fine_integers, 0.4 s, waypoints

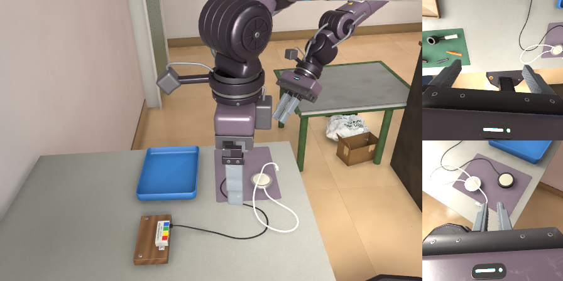R 451 -230 117, 50 51 -70, 70 -72 -3, 15. L 525 218 298, 0 0 -100, 0 -100 0, 110. Camera 487 644 643, 15 -81 -57, -99 -14 -6
45149,-23028,11724,-24499,-9749,-10072,1528,52489,21834,29785,-31411,12,23,11000

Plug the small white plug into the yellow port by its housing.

45586,-18794,8679,-18345,-15233,-9066,1528,52471,21718,29811,-31415,11,10,11000
